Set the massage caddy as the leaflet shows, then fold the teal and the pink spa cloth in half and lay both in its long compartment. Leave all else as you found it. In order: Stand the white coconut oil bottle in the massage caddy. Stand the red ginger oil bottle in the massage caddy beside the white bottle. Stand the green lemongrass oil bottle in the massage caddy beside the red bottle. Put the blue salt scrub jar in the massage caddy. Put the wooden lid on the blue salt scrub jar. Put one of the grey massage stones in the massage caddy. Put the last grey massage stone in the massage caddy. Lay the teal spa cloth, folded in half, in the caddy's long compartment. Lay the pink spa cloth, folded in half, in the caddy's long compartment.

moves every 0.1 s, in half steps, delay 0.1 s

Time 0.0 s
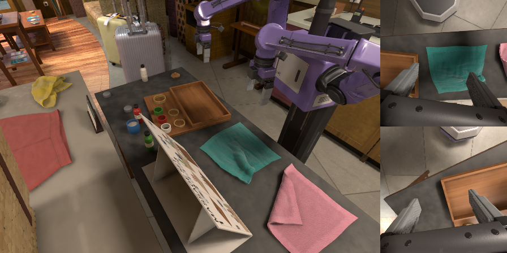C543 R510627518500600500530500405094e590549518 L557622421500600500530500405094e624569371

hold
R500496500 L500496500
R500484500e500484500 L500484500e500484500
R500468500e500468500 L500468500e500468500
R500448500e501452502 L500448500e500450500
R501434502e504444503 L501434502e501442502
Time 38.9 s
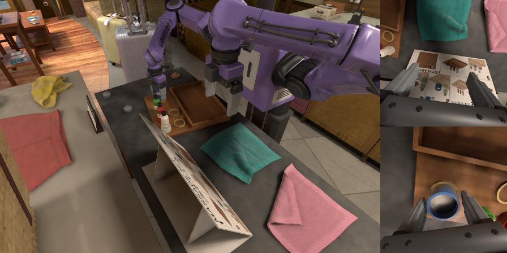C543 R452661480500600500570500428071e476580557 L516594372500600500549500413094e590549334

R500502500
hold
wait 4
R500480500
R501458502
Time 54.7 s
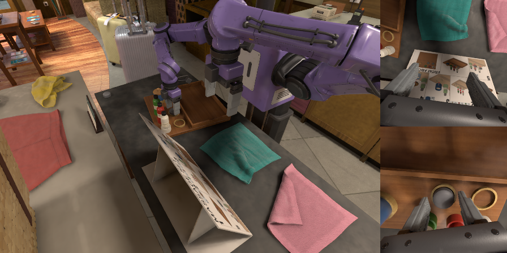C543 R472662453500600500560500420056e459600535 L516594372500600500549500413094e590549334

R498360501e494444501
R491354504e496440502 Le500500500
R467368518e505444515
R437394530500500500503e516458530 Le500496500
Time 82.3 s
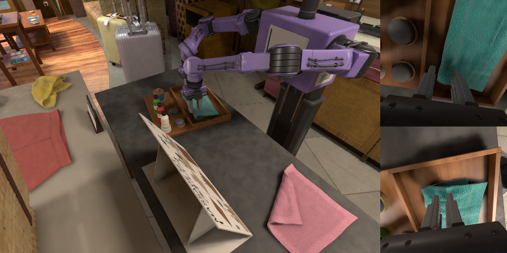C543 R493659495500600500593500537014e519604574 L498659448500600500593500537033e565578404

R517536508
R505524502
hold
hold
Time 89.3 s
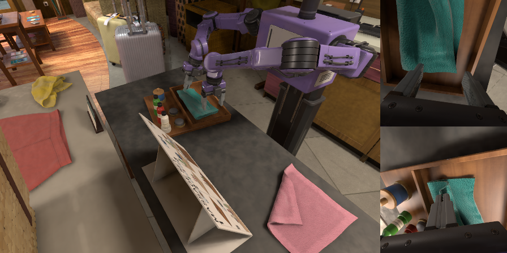C543 R487657493468594487587535534002e524601582 L519658452500600500593500537076e570570394

L500536500
L499524498
hold
hold
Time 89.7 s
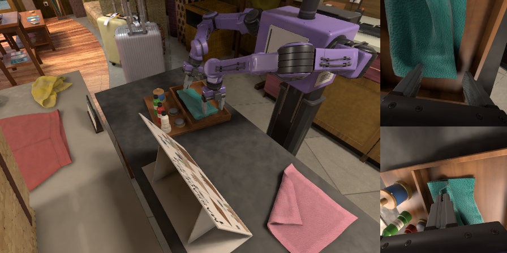C543 R487657493468594487587535534002e524601582 L519664452500600500593500537076e569573395

hold
hold
L498502505
L496504511500500500486
hold
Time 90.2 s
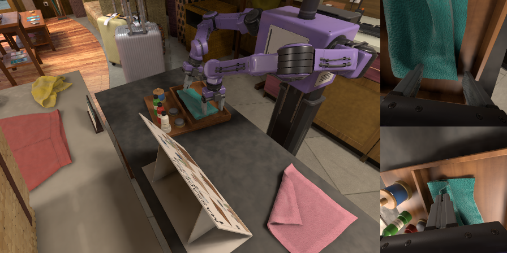C543 R487657493468594487587535534002e524601582 L519665452500600500593500537076e569574395

L496502506500500500473
hold
L498500501500500500490
L500500500500500500490
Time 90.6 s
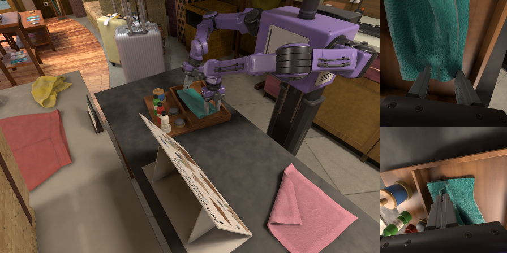C543 R487657493468594487587535534002e524601582 L519665454500600500593500537037e568574396

L500500500500500500490
L500500500500500500490
L500500500500500500490
L500500500500500500490
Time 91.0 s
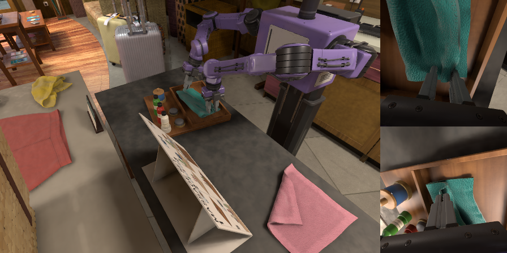C543 R487657493468594487587535534002e524601582 L519665454500600500593500537026e568574396

L502500499500500500492
L502500499500500500492
L502500499500500500495
L500502500500500500495
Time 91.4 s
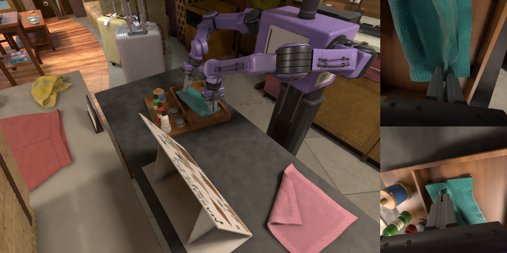C543 R487657493468594487587535534002e524601582 L519665454500600500593500537005e568574396

hold
L500502500
hold
L500500500500500500490
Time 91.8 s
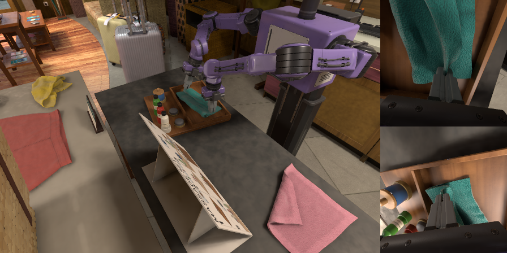C543 R487657493468594487587535534002e524601582 L519665454500600500593500537005e568574396

hold
hold
R497488499502500495500 L493486494
R493474499506500488500 L486466489
R484448499509500478500 L474440482
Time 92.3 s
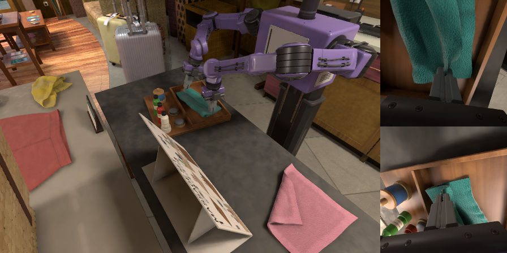C543 R487656493469594488588533534002e524601581 L518664453500600500593500537004e568574396

R479428499513500467500 L464422475
R473412499515500462500e456496445 L456410472
R474406497516500459500e451494435 L451406472
R473410495514498465500 L446406470
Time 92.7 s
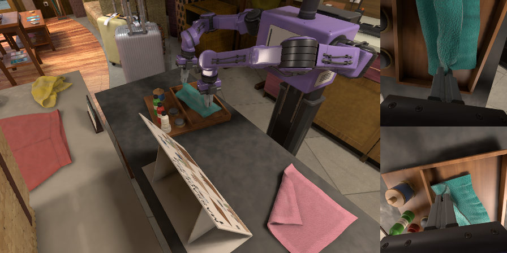C543 R484647493482598493592519535002e519600577 L513654450500600500593500537004e570570395

R474416492510498473500 L442408470
R471416490506498484500 L436412468
R465412488 L434416469
R465406488 L436416468
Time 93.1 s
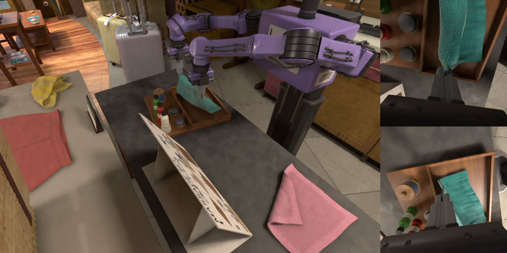C543 R479632492499600499593501537002e513598568 L503638445500600500593500537004e570565398

R468406489 L442416472
R478408491e482456467 L456414477e496490529
R484412494e488452475 L469414486e501476535
R491422495e494448483 L483422492
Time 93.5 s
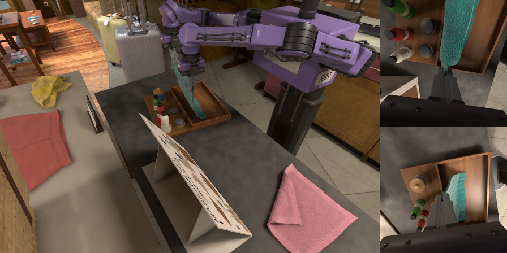C543 R474617490500600499593500537002e509591562 L494625441500600500593500537004e569562403

R495436498e497454488 L492434497
R500458500 L497456499
R500478500 L500476500
R500492500
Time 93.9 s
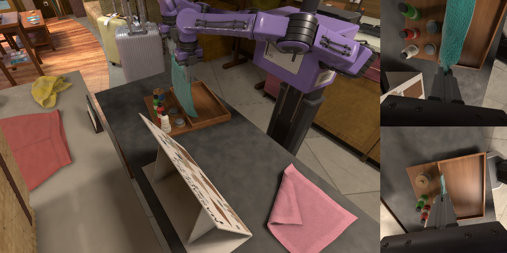C543 R473608490499600499593501537002e508584560 L493615440500600500593500537004e570559407

hold
hold
R502500499502500499500
hold
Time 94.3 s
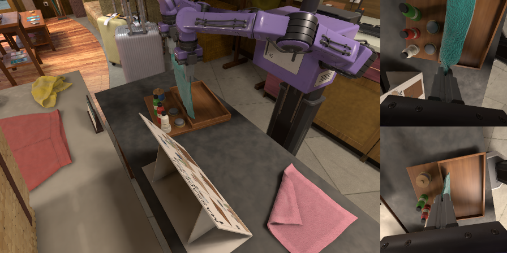C543 R473607490500600499593501537002e508583560 L493614440500600500593500537004e570558407

hold
R500500500
hold
hold
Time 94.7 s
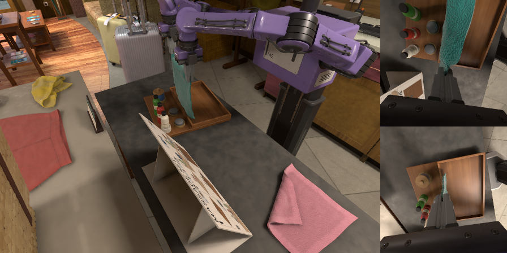C543 R473607490500600500593500537002e508583560 L493614440500600500593500537004e570558407

hold
hold
R509512505 L510510502
R519524507 L519524507
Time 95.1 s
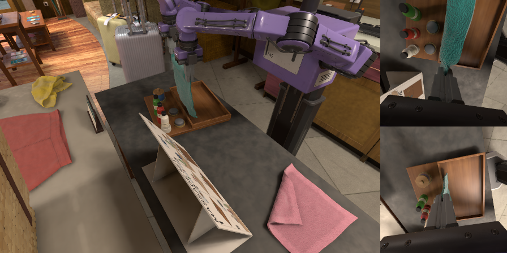C543 R473607490500600500593500537002e508583560 L493614440500600500593500537004e570558407

R530538512 L529538510
R538548515 L538548515
R547556520 L549556519
R558562524 L558562524
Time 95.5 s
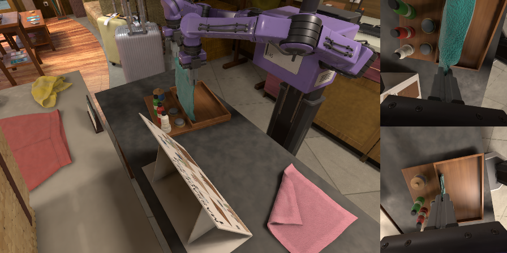C543 R476612491499600500593501537002e510585563 L496619441500600500593500537004e571558404

R565564525e528530551 L563566525e508504470
R568566527501500497500 L568566527e512506464
R568568527 L568566527
R568568527 L570566527
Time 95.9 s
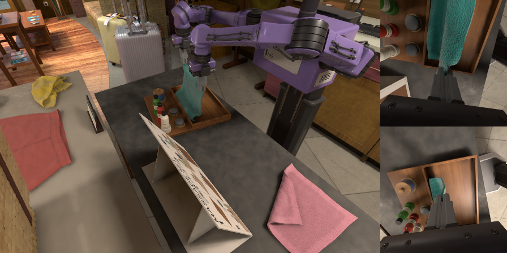C543 R487623495499600500593500537002e514590571 L507631446500600499593501537004e573559398

R568568527 L568568527
R568568527 L570570527
R568568527 L568568527
R568566527 L567566526
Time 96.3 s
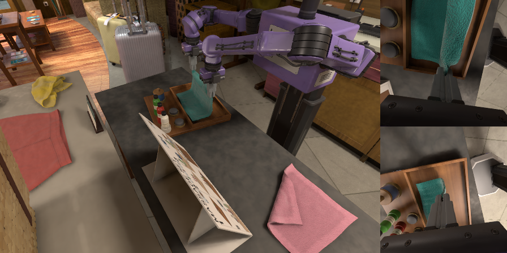C543 R496633499500600500593500537002e520591578 L516640449500600500593500537004e574561393

R560558525499500498500 L560558525
R551548520 L550548521
R533532513 L533532513
hold
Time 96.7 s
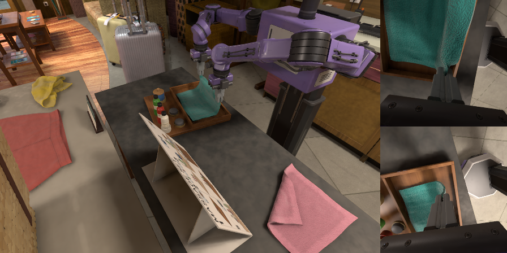C543 R507643503500600500593500537002e526592585 L527650454500600500593500537004e574564391

hold
hold
hold
hold
R485492492 L486494493
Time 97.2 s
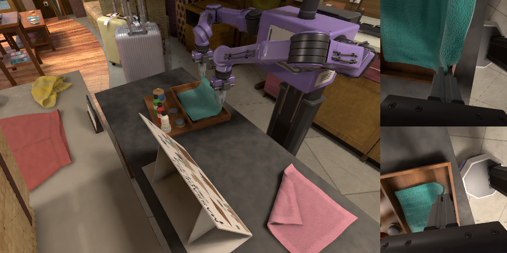C543 R508645504500600500593500537002e527591586 L528652454500600500593500537004e573564391

R466488485 L470490488
R444494476e469518468 L450494479
R430508469 L441502475
R426530466 L441518475
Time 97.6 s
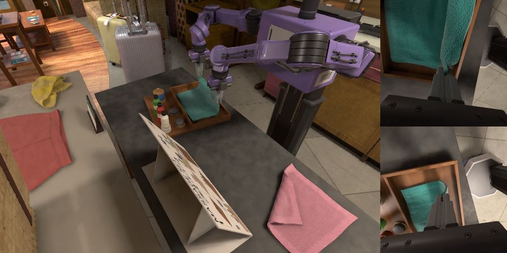C543 R503644502501600500593499537002e525592583 L523651452500600500593500537004e573565392

R429546467 L449528477
R438558472 L458536482
R446564475 L465538483
R449564477 L469540486
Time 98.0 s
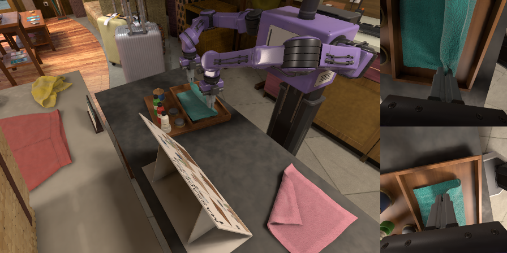C543 R492650497501600500593499537002e519597577 L515655449500600500593500537004e571569393

R455564479 L472540487
R458558482e487530473 L475538490
R464550484e491530476 L478534491
R477534489 L486522493
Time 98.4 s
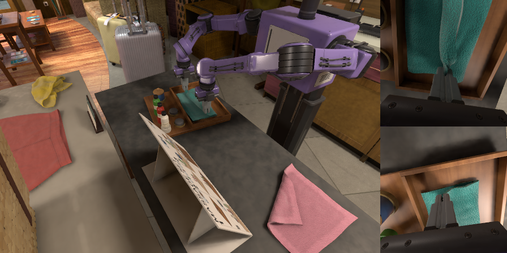C543 R485660494501600500593499537002e516601572 L511661447500600500593500537004e569573395

R488520494
hold
hold
hold
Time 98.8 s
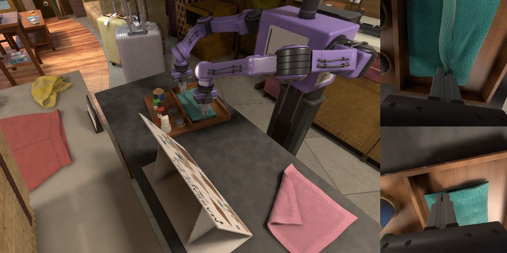C543 R483664493500600500593500537002e515604570 L509663446500600500593500537004e568575396

R497500499500500500518 L497502499502500499516
R495500498500500500526 L492500497502500499526
R491498495 L483500492
R486496493 L472496487
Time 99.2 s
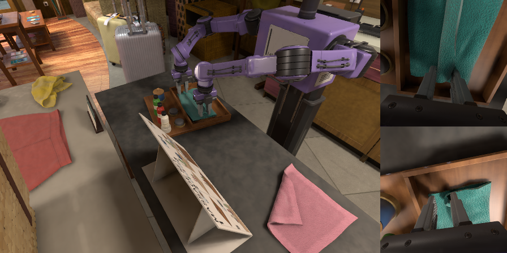C543 R482664492500600500593500537028e515604570 L509664446500600500593500537030e568576396

R481494493 L458494482
R479490492 L450490479
R479482492 L446482479
R480470492 L449470480
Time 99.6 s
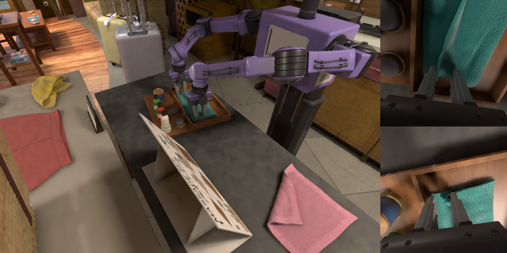C543 R479663491501600500593500537028e514604568 L503663443500600501593500537030e567577398

R486456493 L462458485
R491450495 L475450490
R495460498 L488460494
R499476498
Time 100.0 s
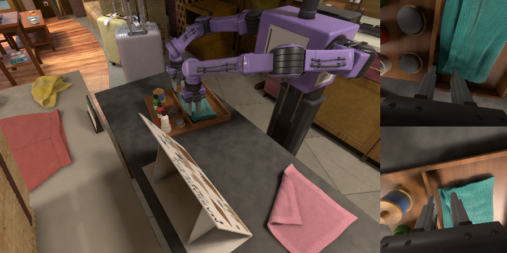C543 R477657490500600500593500537028e513602566 L497657441500600501593499537030e566577401

L500490500
hold
hold
hold
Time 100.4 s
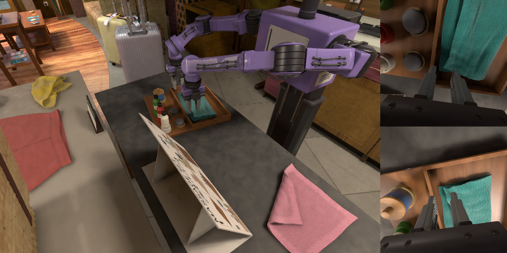C543 R477654490500600500593500537028e512601566 L496654441500600501593500537030e566575401

R500480500500502500500 L500484500500502500500
R505464496500504500500 L502468495500504500500
R521454475501508502500e491492486 L513456476500506500500
R542458449501510502503 L527456454500510500503
R566466420500512500500 L544462424500512500500
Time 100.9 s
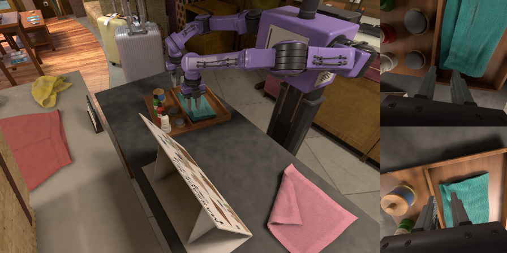C543 R477650490500600500594500535028e512599566 L497651440500600500594500535030e567573400

R581472400500512500503 L557470400500514500500
R590476391500514500500e469496420 L566476387500514500500
R594478389500514500500e470494413 L569478383500514500500
R595478388500514500500e472494405 L570478383499514498500
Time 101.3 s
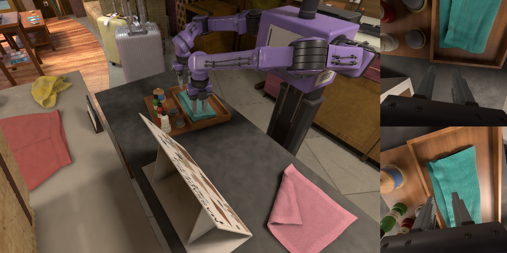C543 R486646478500600500596500530033e508598557 L503646429500600500596500530033e575567387

R595478388500514500503e476488398 L570480383499514498503
R595478388500514500500e481482390 L570480381499514498500
R595478387500514500500e487478384 L570480381499514498500
R595478387499514498500e494474381 L571480380499514498500
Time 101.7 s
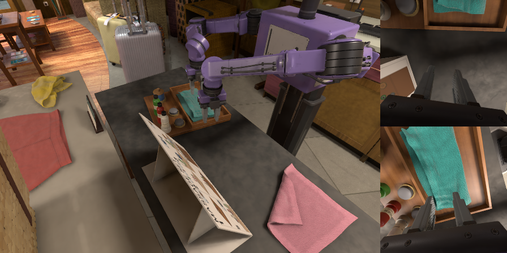C543 R503642458500600500598500521036e504597541 L514642409499600500598501521036e587563374

R596478386499514498500e503474379 L570478383499514498503
R595478387500514500500e512474375 L570478383499514498500e593486454
R595478388500514500504e521472373 L570478383499514498500
R595478387498514501500e531474375 L570478381499514498500
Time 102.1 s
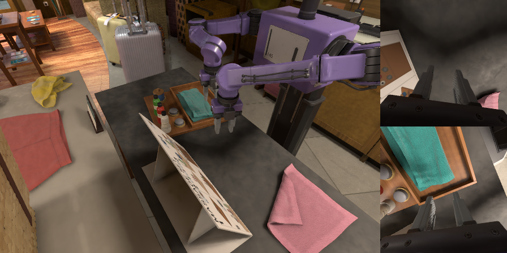C543 R517639440500600501599500513036e503592522 L525639390500600500599500514039e602561364

R595480388498514501500e539474377 L570480381500514500500
R595478388497514499500e551474379 L569480383500514500500e562500477
R593480392497512499500e558476384 L566482387499512498503e580506478
R578484408497510499500e556480403 L557484405499510498500
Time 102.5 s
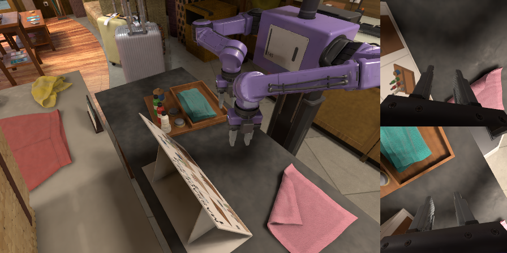C543 R532635422500600501600500506040e509588502 L536635371499600500600500506039e617560358

R560488430498508501503e546486429 L543486427499508498500
R535492457 L526492457
hold
R504498494 L504498494
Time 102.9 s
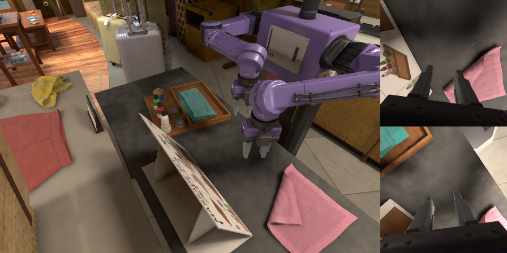C543 R543633409499600501600501501040e516585488 L543633358500600500600500501042e625562356

R500498500499500498503
hold
R500500500
hold
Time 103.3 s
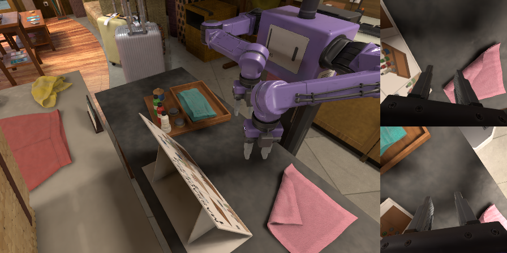C543 R544633408500600500600500501043e517585488 L544633357501600500600499500042e626561356

hold
hold
R500500500 B501500503
B503500513
B506500527
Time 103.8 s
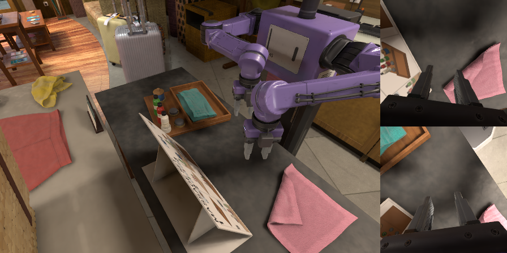C543 R543633408500600500600500501043e517585487 L544633357501600500600499501042e626561356

R501500497 B509500542
R503500496 L503502496 B511501554
R503500496 B513501565
L504500498 B515501572
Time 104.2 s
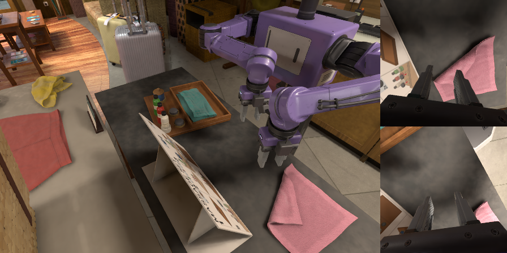C543 R549633399500600500599500511043e515585475 L555633348501600500599499511042e637561356

L504498500 B516501576
B517501578
B517501577
B516501573
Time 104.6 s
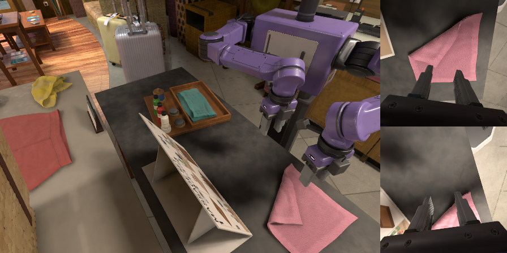C543 R562633384500600500596500530043e514585449 L578633335501600500596499530042e659562359

B514501567
B512501557
B509501545
L496500502 B506501532
